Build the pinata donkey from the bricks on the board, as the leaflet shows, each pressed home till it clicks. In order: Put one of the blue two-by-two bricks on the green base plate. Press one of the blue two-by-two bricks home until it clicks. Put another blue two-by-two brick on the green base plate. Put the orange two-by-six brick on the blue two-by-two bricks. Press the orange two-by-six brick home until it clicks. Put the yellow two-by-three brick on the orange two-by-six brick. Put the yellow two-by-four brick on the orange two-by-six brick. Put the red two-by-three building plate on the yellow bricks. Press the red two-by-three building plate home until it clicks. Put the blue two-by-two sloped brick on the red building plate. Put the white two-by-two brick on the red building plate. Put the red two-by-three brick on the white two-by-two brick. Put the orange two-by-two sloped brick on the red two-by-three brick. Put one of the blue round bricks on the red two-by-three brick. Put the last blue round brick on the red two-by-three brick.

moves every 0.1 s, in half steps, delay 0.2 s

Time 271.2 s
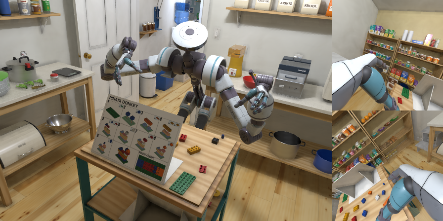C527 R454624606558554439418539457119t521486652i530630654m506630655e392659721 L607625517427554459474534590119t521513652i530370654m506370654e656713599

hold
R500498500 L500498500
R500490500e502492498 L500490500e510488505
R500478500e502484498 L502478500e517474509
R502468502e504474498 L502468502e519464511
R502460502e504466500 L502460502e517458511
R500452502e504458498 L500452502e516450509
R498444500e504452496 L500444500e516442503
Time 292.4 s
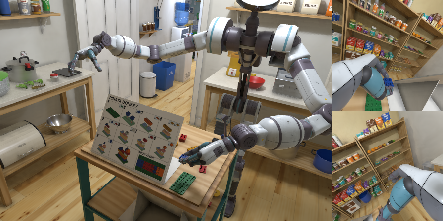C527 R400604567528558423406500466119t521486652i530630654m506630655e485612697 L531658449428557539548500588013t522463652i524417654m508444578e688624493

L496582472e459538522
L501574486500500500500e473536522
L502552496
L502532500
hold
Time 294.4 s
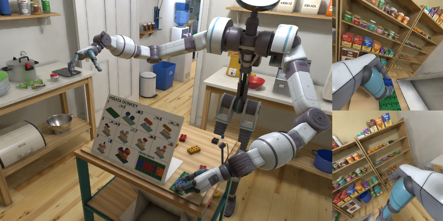C527 R400604567528558423406500466119t521486652i530630654m506630655e485612697 L529680441429557541551500586013t523463652i524417654m508444578e679633498

L500520500496500502500
L500524502496500502500
L500524502496500502500
Lt498484496
hold
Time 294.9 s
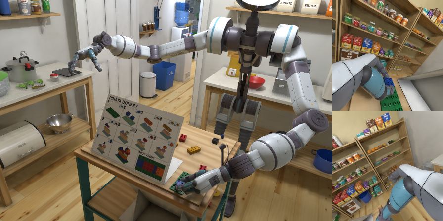C527 R400604567528558423406500466119t521486652i530630654m506630655e485612697 L529681441428557540551504586012t526463652i524417654m508444578e679635499

L496514502502500496500
L496510502
L498508502502500496500
L498510502
hold
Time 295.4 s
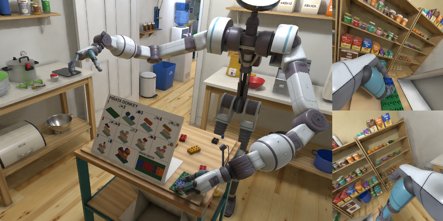C527 R400604567528558423406500466119t521486652i530630654m506630655e485612697 L530681441429557541551503586012t527463652i524417654m508444578e679635499

L498510502
hold
L498512502
L498516502
L498520502498500500500
L498524502
L498530502496498500500
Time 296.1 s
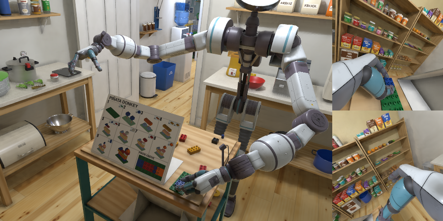C527 R400604567528558423406500466119t521486652i530630654m506630655e485612697 L530681441429557541551503586012t527463653i524417654m508444578e678635499

L498534504496498502500
L498534504
L496532504496500498500
L496528504498500496500
L494522504502500494500
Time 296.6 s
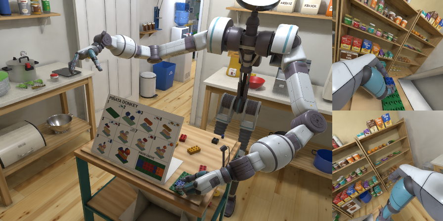C527 R400604568528558423406500466119t521486652i530630654m506630655e485612697 L530682440427556539551506586012t530462652i524417654m508444578e678637501

L494520504e498490492
hold
L496520504
hold
hold
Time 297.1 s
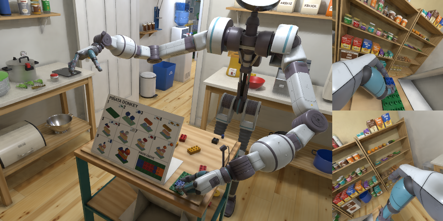C527 R400604567528558423406500466119t521486652i530630654m506630655e485612697 L530682440428557540551505586012t530463653i524417654m508444578e679635499

L496510504t495488497i501513497
L496500504t498496499i500505499
L496500504t501500500i501500500
Lt501501500i501500500
L498500502t501501500i501500500
